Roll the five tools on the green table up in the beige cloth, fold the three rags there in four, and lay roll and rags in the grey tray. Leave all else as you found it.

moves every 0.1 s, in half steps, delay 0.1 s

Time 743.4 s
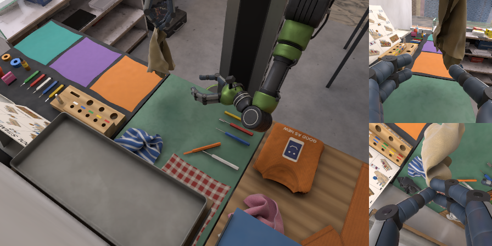C557 R475639430482593468595525518000t500499642i512508645m488510645e502614535 L508679401410509542543500591050t500534646i512467646m488467646e582615416

hold
hold
hold
hold
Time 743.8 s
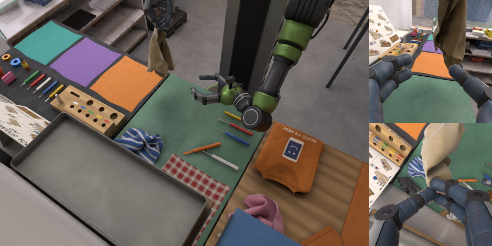C557 R475639430482593468595525518000t500499642i512508645m488510645e502614535 L508679401410509542543500591050t500534646i512467646m488467646e582615416

hold
hold
hold
L490500507
L480502510
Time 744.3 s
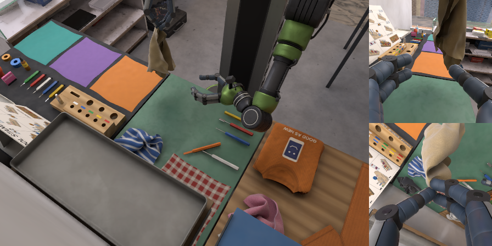C557 R475639430482593468595525518000t500499642i512508645m488510645e502614535 L508679401410509542543500591050t500534646i512467646m488467646e582615416

L470502513
L470502513
L468502513
L469504514
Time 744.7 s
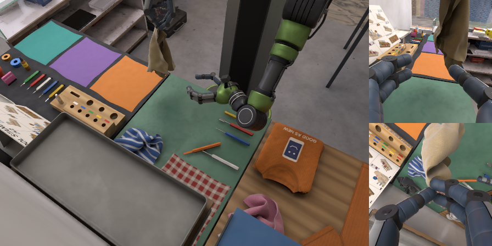C557 R475639430482593468595525518000t500499642i512508645m488510645e502614535 L503680403410509542543500590050t500534646i512467646m488467646e579614415

L469504514
L472502511
L481502508
hold
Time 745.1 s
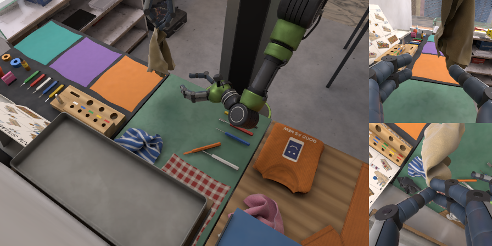C557 R475639430482593468595525518000t500499642i512508645m488510645e502614535 L497681405410509542543500591050t500534646i512467646m488467646e575612412

hold
hold
hold
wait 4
L496498509t500492500i500508500m500508500
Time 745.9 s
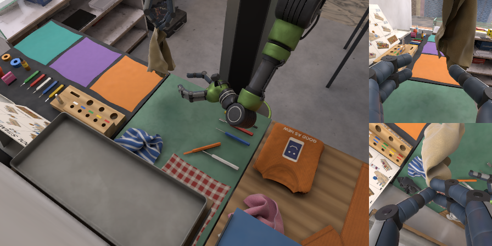C557 R475639430482593468595525518000t500499642i512508645m488510645e502614535 L497681406410509542542500591050t500534646i512467646m488467646e574612412

L490496517t500498500i500501500m500501500
L483496525t500493498i500505499m500505499
L481494528t500495500i500504500m500505500
L479496527m500504500
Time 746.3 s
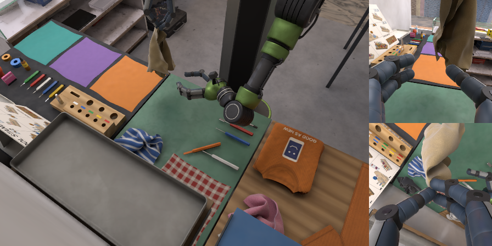C557 R475639430482593468595525518000t500499642i512508645m488510645e502614535 L494680409410509542542500591038t500527645i512472646m488472646e575613415

L479496527t500497501i500504501m500504501
L477496523t500497500i500504500m500504500
L477498523t500496499i500502500m500503500
L477498520t500490497i500507498m500507498
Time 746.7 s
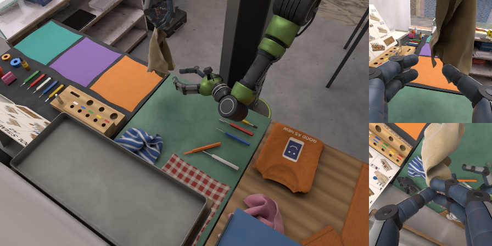C557 R475639430482593468595525518000t500499642i512508645m488510645e502614535 L490680413410509542543500590030t500523645i512476646m488477646e574614418

L475498519t500498500i500502500m500502500
L474498518t500494499i500506499m500505499
L473500519t500505502i500499501m500498501
L473500519t500504501
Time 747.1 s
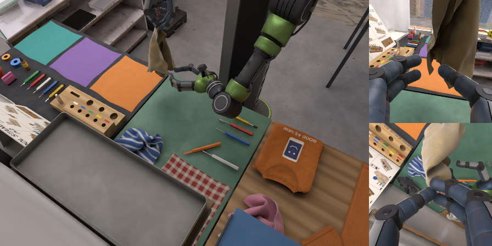C557 R475639430482593468595525518000t500499642i512508645m488510645e502614535 L485680416410509542543500590020t500518644i512481646m488481646e571613418

L473500519i500497501
L473500519
L474500518
L482500514
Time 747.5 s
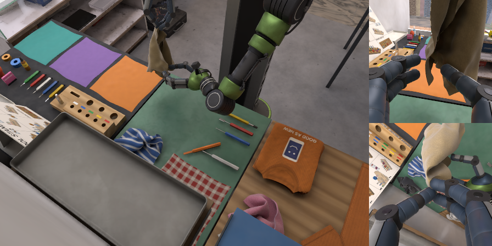C557 R475639430482593468595525518000t500499642i512508645m488510645e502614535 L481680419410509542542500591027t500523645i512478647m488478646e568612417

hold
hold
hold
Lt500496500i500504500m500504500
Lt500495500i500505500m500505500
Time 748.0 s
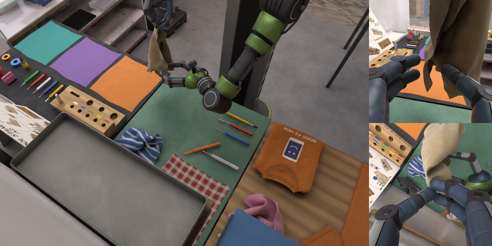C557 R475639430482593468595525518000t500499642i512508645m488510645e502614535 L479680420410509542542500591026t500522645i512479647m488479647e565610417

Li500505500
Lt500495500i500505500m500505500
Lt500495500i500505500m500505500
Lt500495500i500505500m500505500
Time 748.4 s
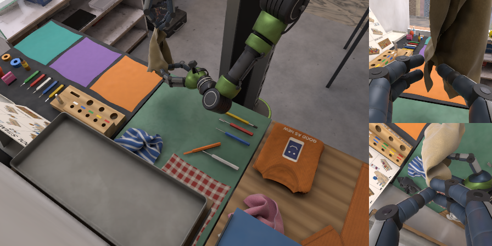C557 R475639430482593468595525518000t500499642i512508645m488510645e502614535 L479680420410509542542500591014t500516645i512485647m488485647e565610417

Lt500495500i500505500m500505500
Lt500495500i500505500m500505500
Lt500495500i500505500m500505500
Lt500495500i500505500m500505500
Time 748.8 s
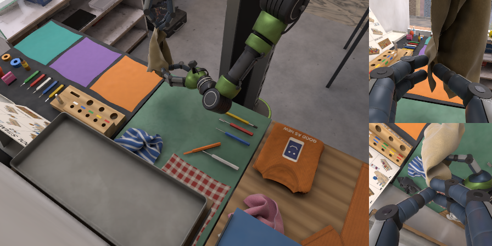C557 R475639430482593468595525518000t500499642i512508645m488510645e502614535 L479680420410509542542500591003t500510645i512490647m488490647e565610417

Lt500495500i500505500m500505500
Lt500495500i500506500m500505500
Lt500495500i500506500m500505500
Lt500494500i500506500m500506500
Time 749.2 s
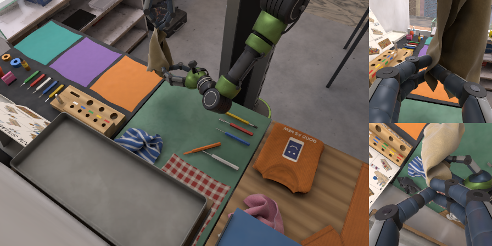C557 R475639430482593468595525518000t500499642i512508645m488510645e502614535 L479680420410509542542500591000t500507646i512494648m488494648e565610417

Lt500494498i500505498m500505498
Lt500487494i500511495m500511495
Lt500481490i500516492m500516492
Lt500481490i500516492
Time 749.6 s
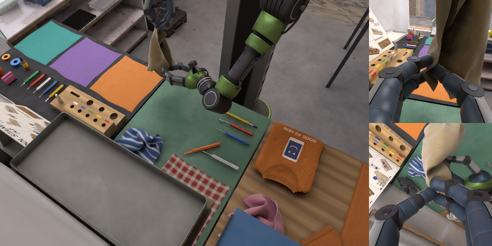C557 R475639430482593468595525518000t500499642i512508645m488510645e502614535 L479680420410509542542500591000t500505647i512496648m488495648e565610417

hold
hold
hold
hold
hold
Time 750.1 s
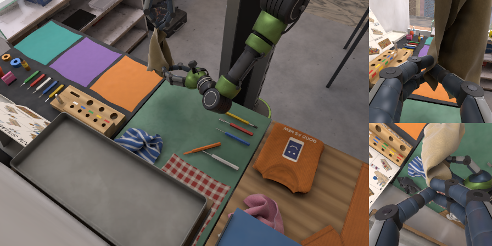C557 R475639430482593468595525518000t500499642i512508645m488510645e502614535 L479680420410509542542500591000t500505646i512496648m488496648e565610417

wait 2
R503500500497512498500 L511496496494500495500
R501502498493522492500 L518492489487502490500
R500502497490530490500 L526488485484500485500
R500502497490532490500 L528486483482500484500
R500504497490534490500 L526486485482500484500
